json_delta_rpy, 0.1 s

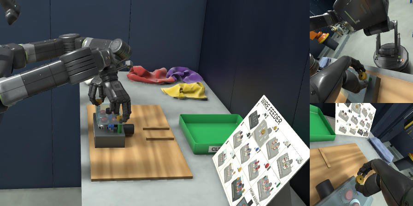R 513 -46 124, 0 0 -100, 45 -89 0, 23, tips 15 26 124, 24 64 126, 6 65 125, -10 43 56, -22 42 51. L 444 116 124, 0 0 -100, 71 70 0, 23, tips 16 -27 124, 25 -65 125, 6 -66 126, -10 -42 56, -22 -42 51. Base. Camera 340 -1445 762, 19 91 -38, 98 -18 8

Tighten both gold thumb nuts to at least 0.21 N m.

{"right": {"position": {"x": 0.4, "y": 0.0, "z": -0.3}, "rotation": {"roll": 0.1, "pitch": 0.1, "yaw": 9.1}, "grip": 0.28, "thumb": {"thumb_x": 0.1, "thumb_y": -1.5, "thumb_z": 0.0}, "index": {"index_x": 0.1, "index_y": 1.2, "index_z": 0.0}, "middle": {"middle_x": 0.0, "middle_y": 1.5, "middle_z": 0.0}}, "left": {"position": {"x": 0.4, "y": -0.2, "z": -0.2}, "rotation": {"roll": 0.3, "pitch": 0.0, "yaw": 9.8}, "grip": 0.28, "thumb": {"thumb_x": 0.1, "thumb_y": 1.4, "thumb_z": 0.1}, "index": {"index_x": 0.1, "index_y": -1.3, "index_z": 0.0}, "middle": {"middle_x": 0.0, "middle_y": -1.2, "middle_z": 0.1}}}
